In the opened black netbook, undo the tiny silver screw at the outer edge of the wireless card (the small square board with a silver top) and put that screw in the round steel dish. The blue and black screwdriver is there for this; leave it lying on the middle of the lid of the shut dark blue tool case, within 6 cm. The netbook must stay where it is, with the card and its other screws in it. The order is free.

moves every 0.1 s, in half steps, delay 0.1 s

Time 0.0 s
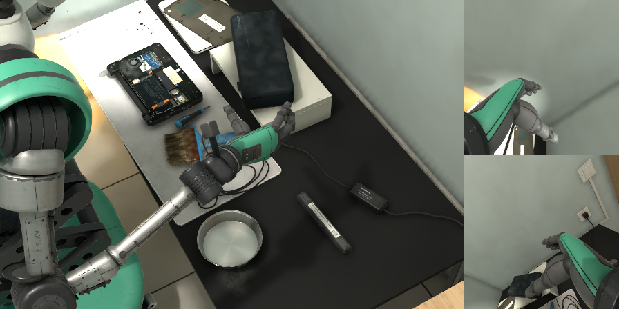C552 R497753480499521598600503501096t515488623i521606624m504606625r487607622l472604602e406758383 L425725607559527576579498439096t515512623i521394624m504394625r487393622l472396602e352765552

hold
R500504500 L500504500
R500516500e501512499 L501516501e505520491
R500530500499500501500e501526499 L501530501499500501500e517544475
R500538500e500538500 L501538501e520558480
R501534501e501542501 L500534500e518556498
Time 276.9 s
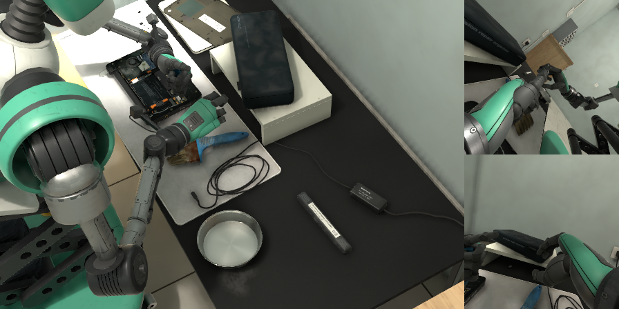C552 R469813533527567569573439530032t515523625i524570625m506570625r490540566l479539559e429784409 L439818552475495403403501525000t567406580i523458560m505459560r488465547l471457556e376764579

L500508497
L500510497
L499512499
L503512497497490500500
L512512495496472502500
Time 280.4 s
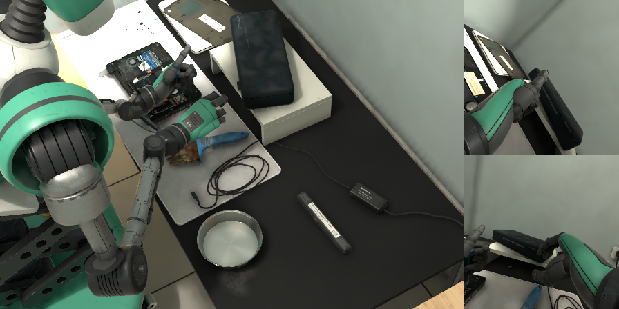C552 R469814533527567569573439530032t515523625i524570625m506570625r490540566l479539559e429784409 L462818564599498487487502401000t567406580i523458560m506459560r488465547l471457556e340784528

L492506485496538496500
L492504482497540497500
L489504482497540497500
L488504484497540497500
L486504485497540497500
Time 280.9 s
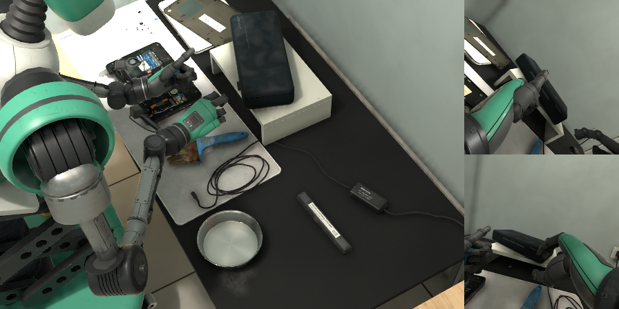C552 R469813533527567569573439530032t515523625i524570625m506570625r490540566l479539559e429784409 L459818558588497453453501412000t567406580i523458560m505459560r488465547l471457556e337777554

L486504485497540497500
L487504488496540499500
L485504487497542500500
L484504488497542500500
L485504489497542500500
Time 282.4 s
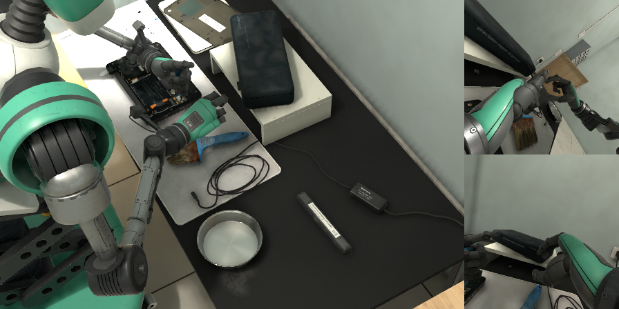C552 R469813533527567569573439530032t515523625i524570625m506570625r490540566l479539559e429784409 L443818551497495400400501503000t567406580i523458560m505459560r488465547l471457556e366763581

L480504501499542499500
L486504501499532499500
L494502500499516501500
hold
hold
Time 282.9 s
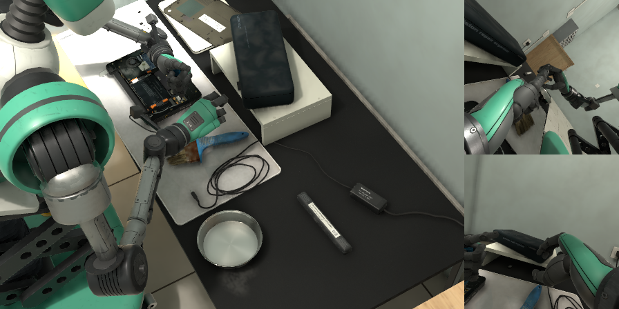C552 R469814533527567569573439530032t515523625i524570625m506570625r490540566l479539559e429784409 L439818551475496403403501525000t567406580i523458560m505459560r488465547l471457556e376764579

hold
L501506499
L501508499
L500510497
hold
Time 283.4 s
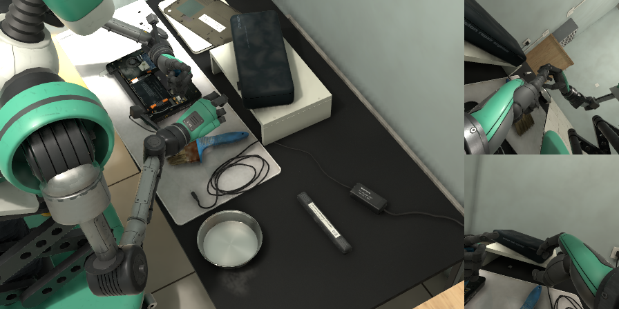C552 R469813533527567569573439530032t515523625i524570625m506570625r490540566l479539559e429784409 L439818551475496403403501525000t567406580i523458560m506459560r488465547l471457556e376764579

L504510498496490502500
L511512497496474502500
L515512495496462502500
L515510498494458500500
L517510499493458502500
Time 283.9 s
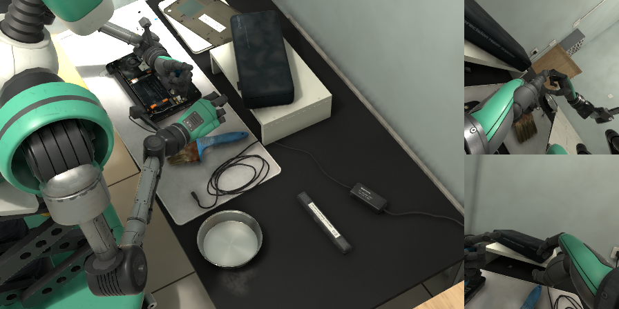C552 R469813533527567569573439530032t515523625i524570625m506570625r490540566l479539559e429784409 L443819550497498400400502502000t567406580i523458560m506459560r488465547l471457556e366764581

L518512500493458502500
L517512502493458502500
L516512503494456500500
L517514505494456500500
L516512506493456499500
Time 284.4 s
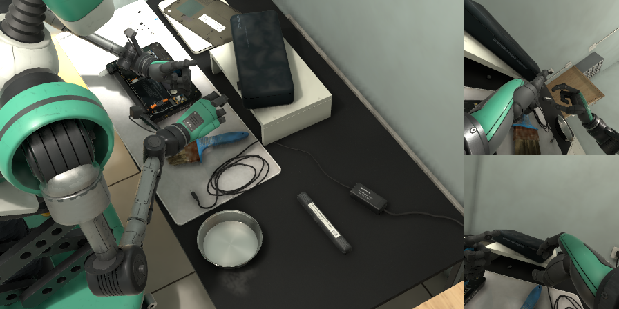C552 R469813533527567569573439530032t515523625i524570625m506570625r490540566l479539559e429784409 L449819551534498406406502466000t567406580i523458560m506459560r488465547l471457556e353764579

L513512506493458499500
L513514509493458499500
L515514511493456499500
L512514511493456499500
L511516512493456499500
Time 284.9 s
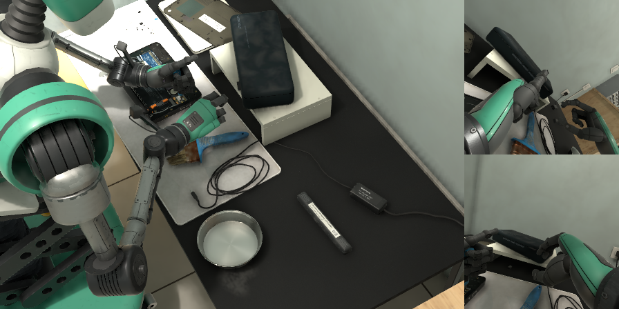C552 R469813533527567569573439530032t515523625i524570625m506570625r490540566l479539559e429784409 L455819553565498424424502435000t567406580i523458560m506459560r488465547l471457556e343768572

L512516513493456499500
L509516514493456499500
L505516515493456496500
L504516517493456496500
L505518515494456497500
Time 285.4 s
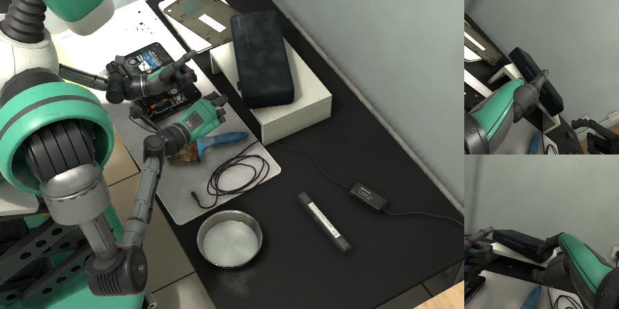C552 R469813533527567569573439530032t515523625i524570625m506570625r490540566l479539559e429784409 L460819558588498453453502412000t567406580i523458560m506459560r488465547l471457556e337777553

L504518517494456497500
L500518518493456496500
L498518517494456495500
L498520517496456496500
L498520514494466497500
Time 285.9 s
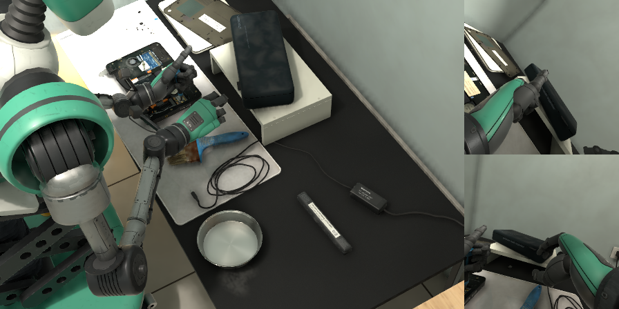C552 R469813533527567569573439530032t515523625i524570625m506570625r490540566l479539559e429784409 L462818564599498488488503401000t567406580i523458560m506459560r488465547l471457556e341784527

hold
hold
L492518500495496493500
hold
hold
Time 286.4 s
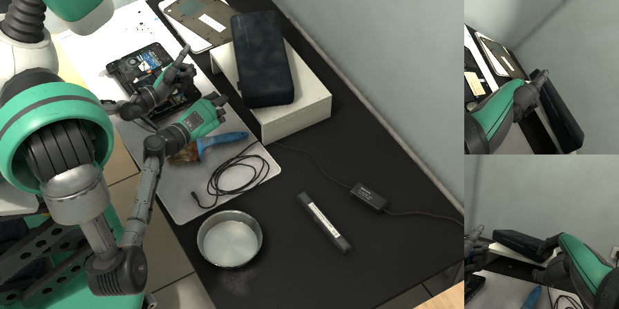C552 R469813533527567569573439530032t515523625i524570625m506570625r490540566l479539559e429784409 L462818565600498495496502400000t567406580i523458560m506459560r488465547l471457556e342785523

hold
L496516496496508496500
L494510489496524496500
L492506482497536495500
L491504484497538495500
L488504484497540495500
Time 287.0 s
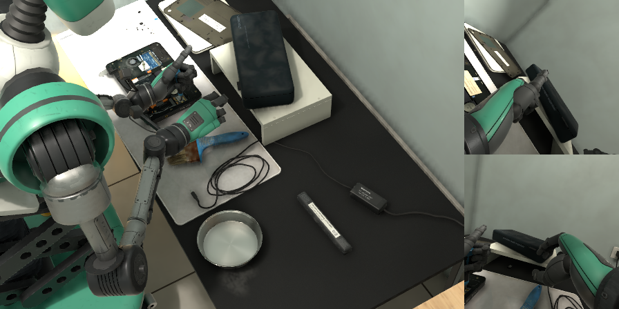C552 R469814533527567569573439530032t515523625i524570625m506570625r490540566l479539559e429784409 L461818562597498476476501403000t567406580i523458560m505459560r488465547l471457556e337782538

L488504484496540496500
L488504484497540497500
L488504484499540499500
L488504484499540499500
L488504487497540500500
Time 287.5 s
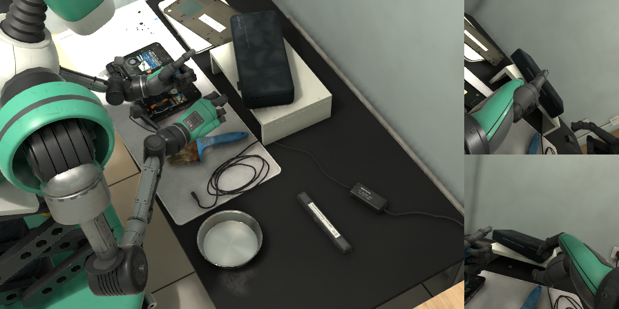C552 R469813533527567569573439530032t515523625i524570625m506570625r490540566l479539559e429784409 L458818556582496443443501418000t567406580i523458560m505459560r488465547l471457556e338773562

L485504487497542500500
L482504490496542499500
L482504490496542499500
L482504490497542500500
L483504492497542500500
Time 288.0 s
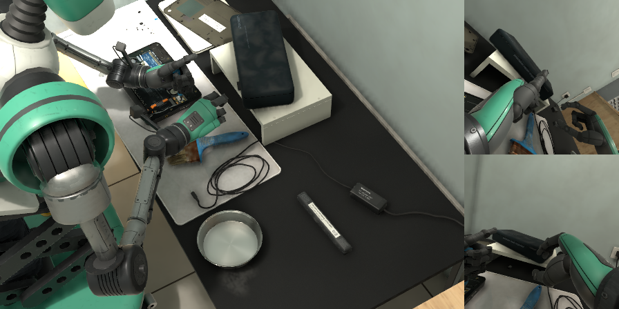C552 R469813533527567569573439530032t515523625i524570625m506570625r490540566l479539559e429784409 L453818553556496417417501444000t567406580i523458560m505459560r488465547l471457556e347765576

L484504494497540500500
L483504492499540499500
L480504493499542499500
L481502497497542500500
L483502498497542500500
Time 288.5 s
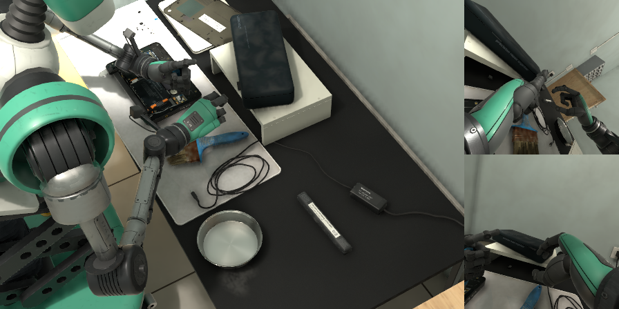C552 R469813533527567569573439530032t515523625i524570625m506570625r490540566l479539559e429784409 L447818551522496403403501478000t567406580i523458560m505459560r488465547l471457556e358763581

L482502500497542500500
L482502500497542500500
L480504501499542499500
L482504502499542499500
L486502504497532500500
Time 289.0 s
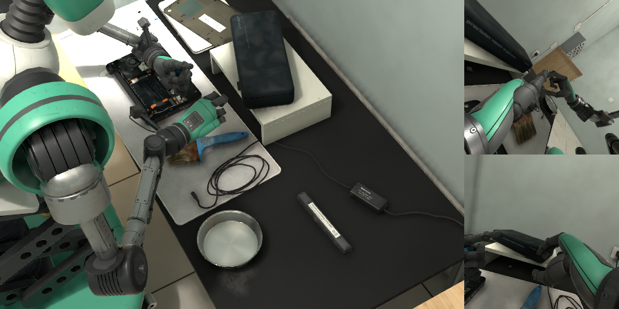C552 R469813533527567569573439530032t515523625i524570625m506570625r490540566l479539559e429784409 L441818551485496401401501515000t567406580i523458560m505459560r488465547l471457556e372764580

hold
L499502499
hold
hold
L501504499
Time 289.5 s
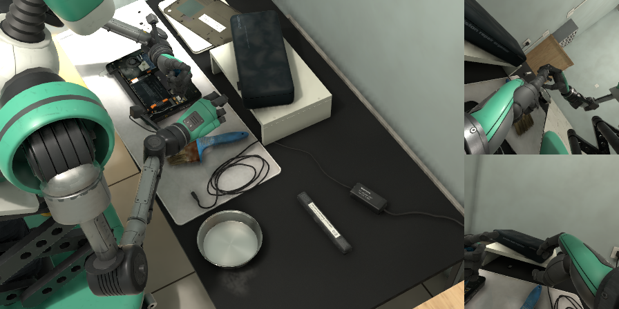C552 R469813533527567569573439530032t515523625i524570625m506570625r490540566l479539559e429784409 L439818552475495403403501525000t567406580i523458560m505459560r488465547l471457556e376764579

L500508497
L500510497
L499512499
L504512496499490501500
L511510497496474502500
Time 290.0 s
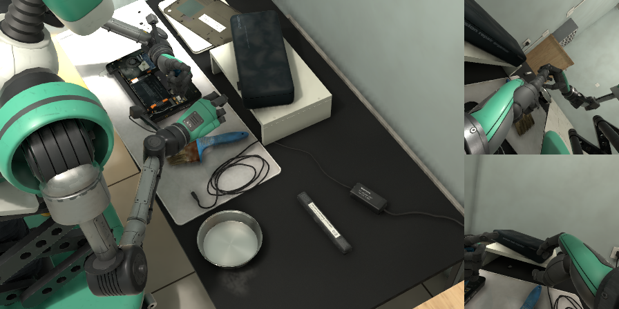C552 R469813533527567569573439530032t515523625i524570625m506570625r490540566l479539559e429784409 L440819551478497403403501522000t567406580i523458560m506459560r488465547l471457556e375764579

L515510498493462502500
L517510499493458502500
L517512496496458502500
L517512499496458502500
L517510502493458502500
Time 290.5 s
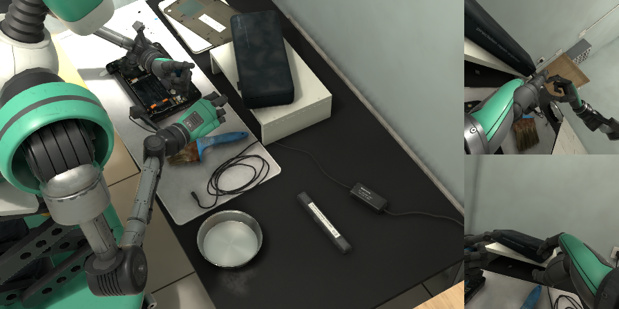C552 R469813533527567569573439530032t515523625i524570625m506570625r490540566l479539559e429784409 L446819550512498401401502488000t567406580i523458560m506459560r488465547l471457556e360763581

L516512506492458500500
L516512506493456499500
L516514506494456500500
L516514506494456500500
L515514508493456499500
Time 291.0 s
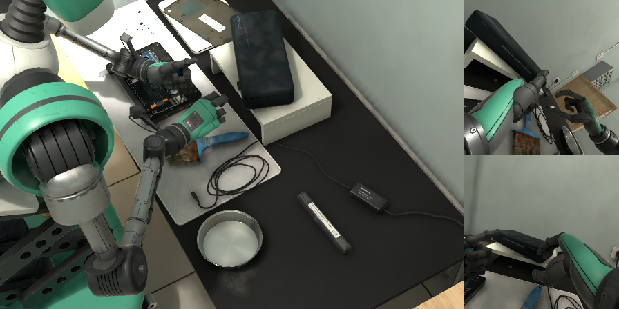C552 R469813533527567569573439530032t515523625i524570625m506570625r490540566l479539559e429784409 L452819552547498412412502453000t567406580i523458560m506459560r488465547l471457556e349765577

L513514509493456499500
L513514512493456499500
L512514513493456499500
L509516514493456499500
L508516512494456497500
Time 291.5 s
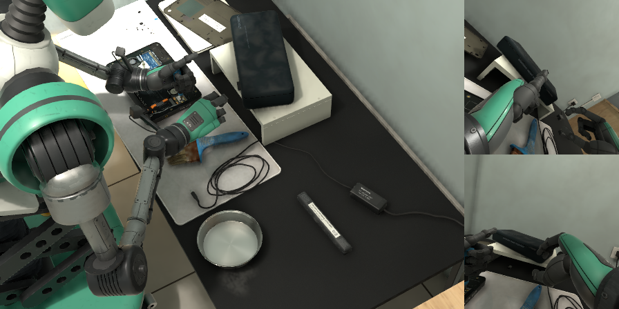C552 R469813533527567569573439530032t515523625i524570625m506570625r490540566l479539559e429784409 L457819555576498435435502424000t567406580i523458560m506459560r488465547l471457556e340772565

L505516515493456496500
L505516518493456496500
L505518515494456497500
L504518517494456497500
L500518518493456496500
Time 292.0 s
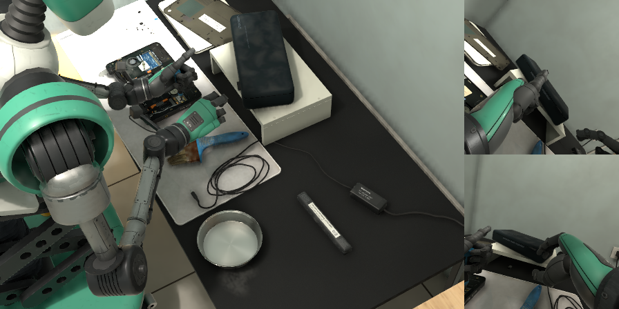C552 R469813533527567569573439530032t515523625i524570625m506570625r490540566l479539559e429784409 L461819560594498467467502406000t567406580i523458560m506459560r488465547l471457556e337781542

L500518518493456496500
L498518517496456496500
L496520513496466496500
hold
hold
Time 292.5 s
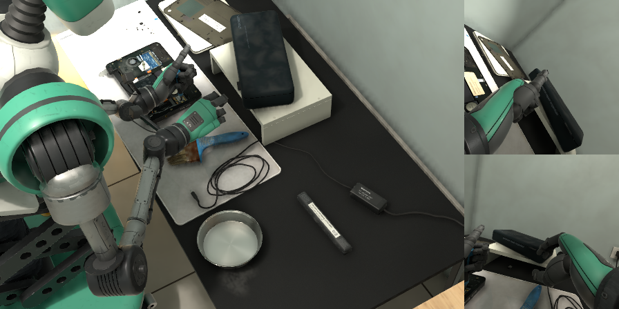C552 R469813533527567569573439530032t515523625i524570625m506570625r490540566l479539559e429784409 L462818565600498495495502400000t567406580i523458560m506459560r488465547l471457556e343785522

hold
hold
L491514498495504493500
L492510491495520493500
L492508482497534495500
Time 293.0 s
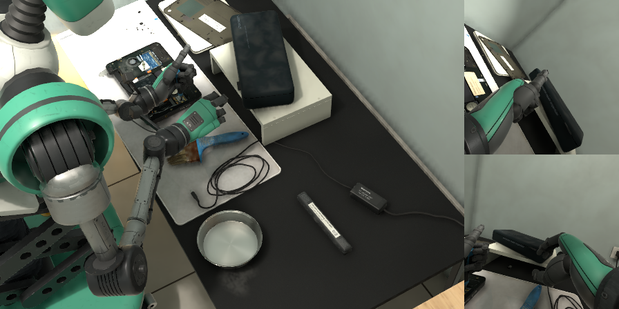C552 R469813533527567569573439530032t515523625i524570625m506570625r490540566l479539559e429784409 L462818564599498489489501401000t567406580i523458560m506459560r488465547l471457556e341784526

L492506482496540496500
L491504484496540496500
L489502485496540496500
L488504484497540497500
L486504485497540497500
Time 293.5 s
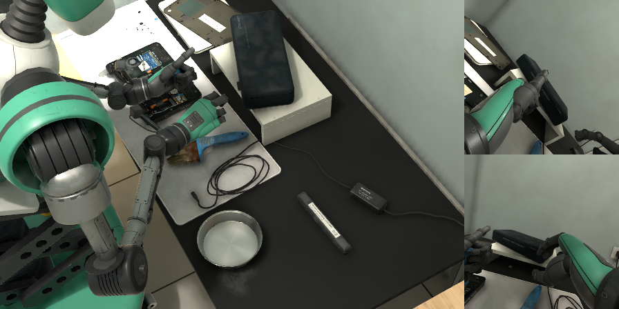C552 R469813533527567569573439530032t515523625i524570625m506570625r490540566l479539559e429784409 L459818558589496454454501411000t567406580i523458560m505459560r488465547l471457556e336777553

L488504484499540499500
L488504487497540500500
L487504488497540500500
L484502488496542499500
L482504487499542499500
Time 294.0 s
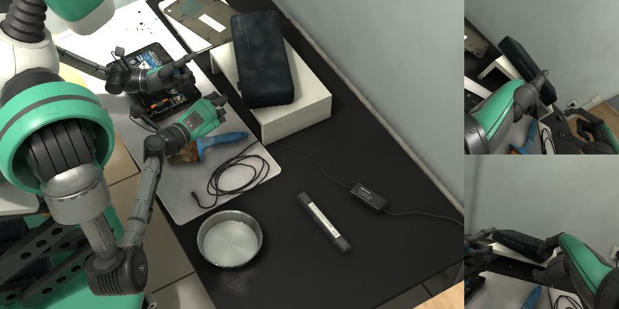C552 R469813533527567569573439530032t515523625i524570625m506570625r490540566l479539559e429784409 L455818554566496425425501434000t567406580i522458560m505459560r488465547l471457556e343768572

L482504490499542499500
L484504491497542500500
L483502492497542500500
L484502494497540500500
L481504494499540499500
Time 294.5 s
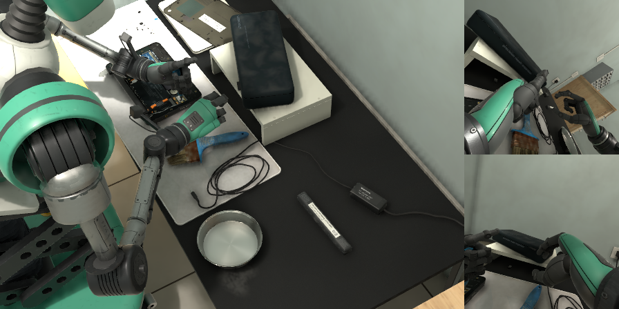C552 R469813533527567569573439530032t515523625i524570625m506570625r490540566l479539559e429784409 L449818551535496406406500465000t567406580i522458560m505459560r488465547l471457556e353764580

L480504495499542499500
L481502497497542500500
L482504500497542500500
L482504500497542500500
L482502502497542500500
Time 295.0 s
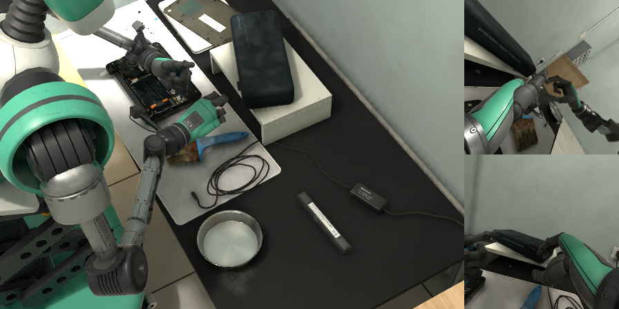C552 R469813533527567569573439530032t515523625i524570625m506570625r490540566l479539559e429784409 L443818551498496400400501502000t567406580i523458560m505459560r488465547l471457556e365763581

L482502502497542500500
L486502501497534500500
L490504499499520499500
hold
hold
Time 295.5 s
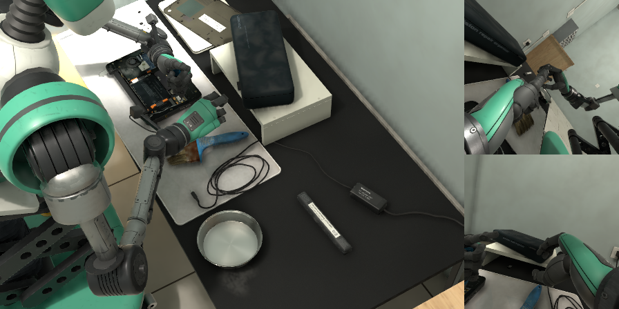C552 R469813533527567569573439530032t515523625i524570625m506570625r490540566l479539559e429784409 L439818551475496403403501525000t567406580i523458560m505459560r488465547l471457556e375764579

hold
L501504499
L501508499
L500510497
L499512499
L501510499496492502500
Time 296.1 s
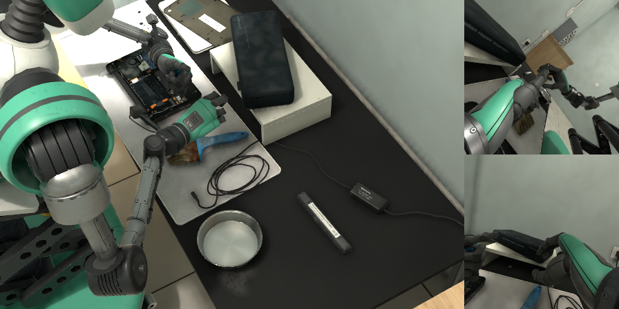C552 R469813533527567569573439530032t515523625i524570625m506570625r490540566l479539559e429784409 L439818551475497403403502525000t567406580i523458560m506459560r488465547l471457556e376764579

L511510497495476503500
L517512496495464503500
L517510496495460503500
L517510499493458502500
L517512499494458500500
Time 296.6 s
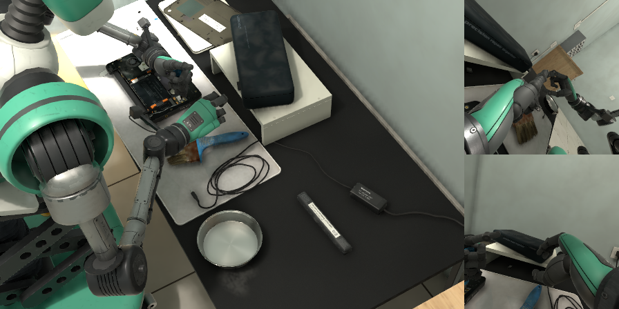C552 R469813533527567569573439530032t515523625i524570625m506570625r490540566l479539559e429784409 L443819550499498400400501501000t567406580i523458560m506459560r488465547l471457556e363764581

L516512501494458500500
L517512505493456502500
L516512506492456500500
L516512506493456499500
L516514506494456500500
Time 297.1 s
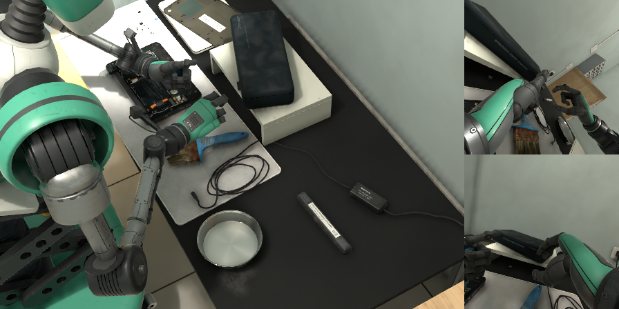C552 R469813533527567569573439530032t515523625i524570625m506570625r490540566l479539559e429784409 L450819551536497407407502464000t567406580i523458560m506459560r488465547l471457556e351764578

L515514508494456500500
L513514509493458499500
L512514511493458499500
L511516512493456499500
L511516512493456499500
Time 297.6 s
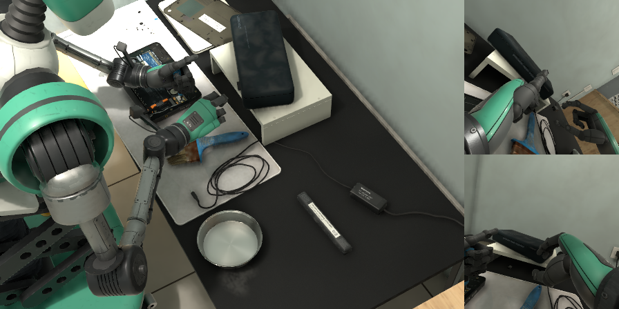C552 R469813533527567569573439530032t515523625i524570625m506570625r490540566l479539559e429784409 L455819554567498426426502433000t567406580i523458560m506459560r488465547l471457556e342770569

L509516514493456499500
L507516517493456496500
L505516515493456496500
L505518515494456497500
L504518517494456497500
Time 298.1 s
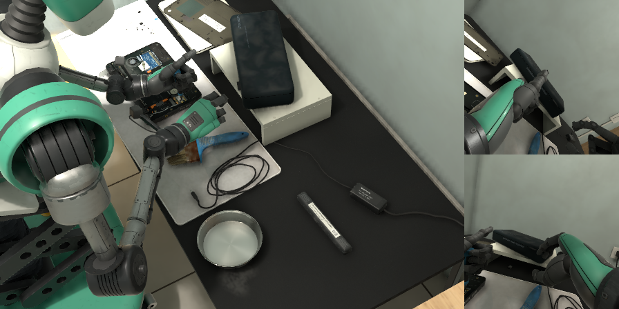C552 R469813533527567569573439530032t515523625i524570625m506570625r490540566l479539559e429784409 L460819558589498455455502411000t567406580i523458560m506459560r488465547l471457556e337779549

L501518520493454496500
L500518518494454495500
L498518517496456496500
L496520513496464496500
L493518507494480495500
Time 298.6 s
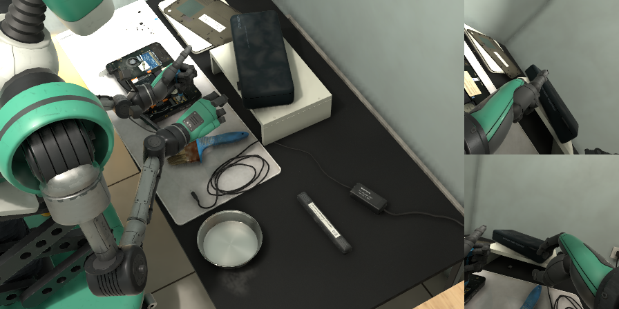C552 R469813533527567569573439530032t515523625i524570625m506570625r490540566l479539559e429784409 L462818564600498490491503400000t567406580i523458560m506459560r488465547l471457556e342785524

L493520502494492495500
L494520500
hold
L494516497496504496500
L494512489496520496500
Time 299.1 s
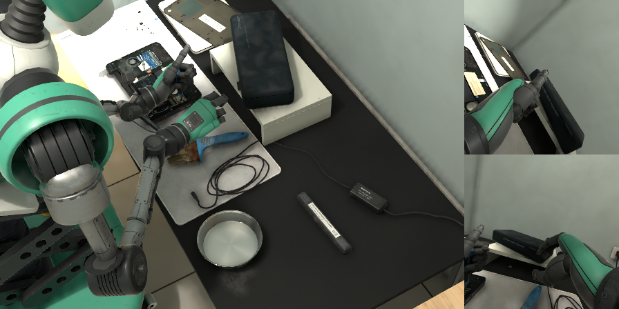C552 R469813533527567569573439530032t515523625i524570625m506570625r490540566l479539559e429784409 L462818565600498495495502400000t567406580i523458560m506459560r488465547l471457556e342785523

L491506484495534493500
L488504484495540493500
L489504482497540495500
L491504484497540497500
L489504485496540499500
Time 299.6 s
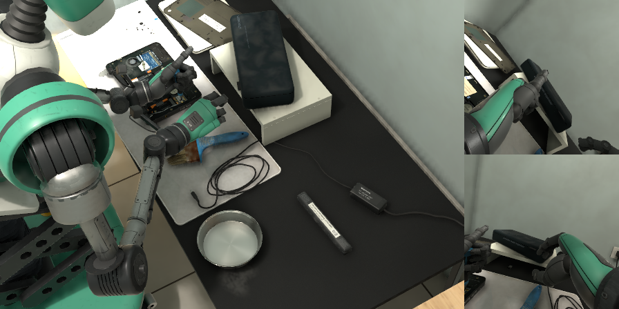C552 R469813533527567569573439530032t515523625i524570625m506570625r490540566l479539559e429784409 L460818560593497464464501407000t567406580i523458560m505459560r488465547l471457556e336779547

L489504485496540499500
L486504485497540497500
L486504485499540499500
L487504488497540500500
L487504488497540500500
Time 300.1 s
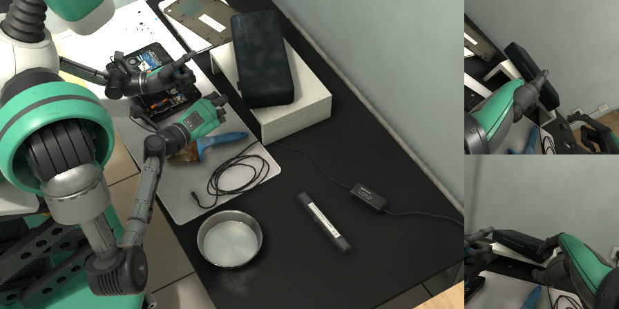C552 R469813533527567569573439530032t515523625i524570625m506570625r490540566l479539559e429784409 L457818555574497433433501426000t567406580i522458560m505459560r488465547l471457556e341770568

L482504487499542499500
L480504490497542497500
L483502492496542499500
L483504492497542500500
L481504494497542500500
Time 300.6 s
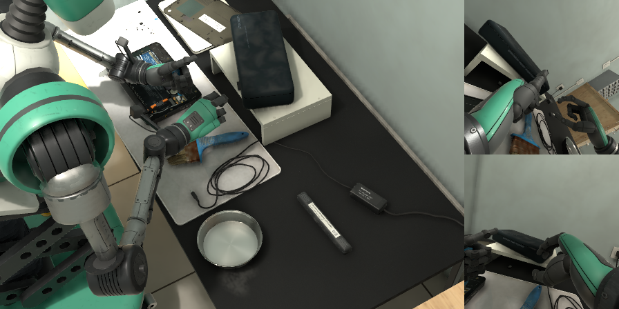C552 R469813533527567569573439530032t515523625i524570625m506570625r490540566l479539559e429784409 L451818552545496411411501455000t567406580i522458560m505459560r488465547l471457556e350764578

L483504495497542500500
L483502495497542500500
L480504495499542499500
L480504498499542499500
L482502500497542500500
